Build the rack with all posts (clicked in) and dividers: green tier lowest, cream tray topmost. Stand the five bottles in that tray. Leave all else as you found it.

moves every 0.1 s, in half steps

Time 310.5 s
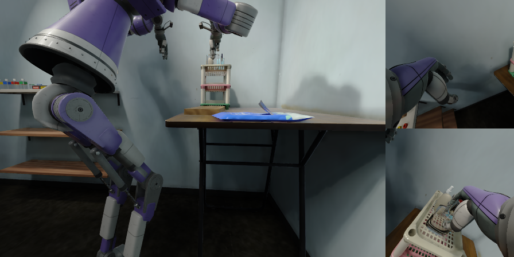C510 R531433525503594534510466594025t515524624i524565625m506564625r490543556e543427420 L452425562500600500497500400043t515482624i524425625m506424625r490460566e378395541

hold
hold
hold
R500504500
R500508500
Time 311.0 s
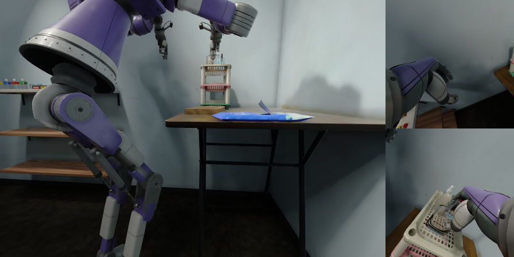C510 R531434525503594534510466594025t515524624i524565625m506564625r490543556e543428419 L452425562500600500497500400043t515482624i524425625m506424625r490460566e378395541

R499512498
R499512498
hold
hold
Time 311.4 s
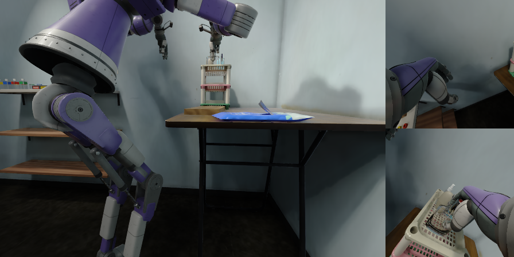C510 R531436525503594534510466593025t515524624i524565625m506564625r490543556e543429419 L452425562500600500497500400043t515482624i524425625m506424625r490460566e378395541

Rt501516496i499495499m500492497
R500500500t500505499i500498500m500497499
Rt500499500i500501500m500501500
Rt500499500i500501500m500501500
R500500500t500498500i500502500m500502500
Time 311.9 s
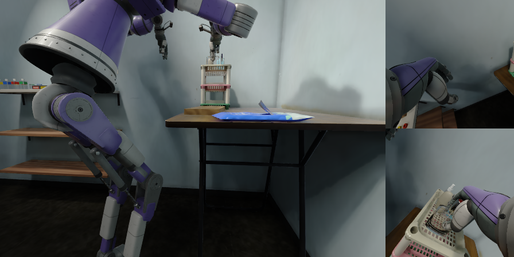C510 R531436525503594534510466594029t515522624i524567625m506566625r490543556e543429419 L452425562500600500497500400043t515482624i524425625m506424625r490460566e378395541

R500496500t500498500i500502500m500502500
R500480500t500495500i500506500m500507500r500499502
R500460500t500495500i500508500m500509500r500499505
R500432500t500497500r500497506
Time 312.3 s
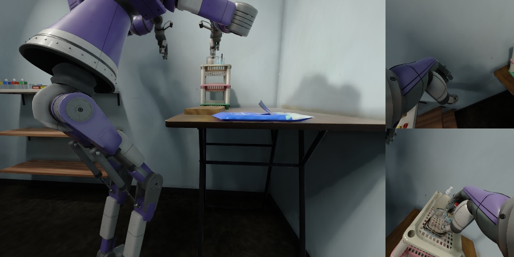C510 R531430525503594534510466594041t515517624i524574625m507574625r490542559e543427420 L452425562500600500497500400043t515482624i524425625m506424625r490460566e378395541

R501418497r500498506
R508414482r500499505e510454504
R516426461r500500504e513458479
R528450432
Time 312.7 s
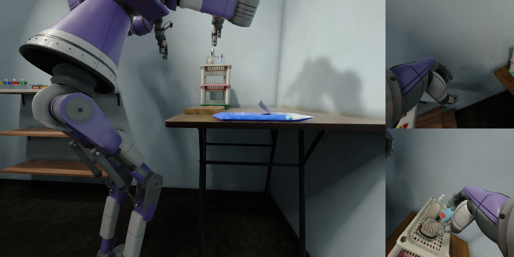C510 R533414520503594534510466594044t515517624i524576625m507576625r490540565e545418421 L452425562500600500497500400043t515482624i524425625m506424625r490460566e378396542

R534476415
R538492409
R540494408500500500500
R539494410
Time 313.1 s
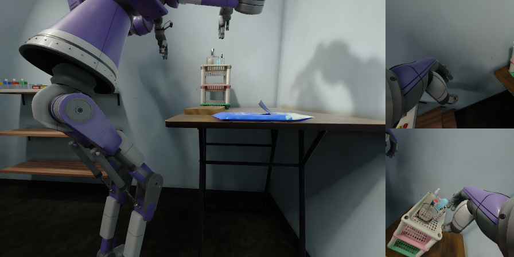C510 R541412501504594534510466593044t515517624i524576625m507576625r490540566e546416402 L452425562501600500497500400043t515482624i524425625m506424625r490460566e378396542

R535494416
R527494435
R518496456
R511500478
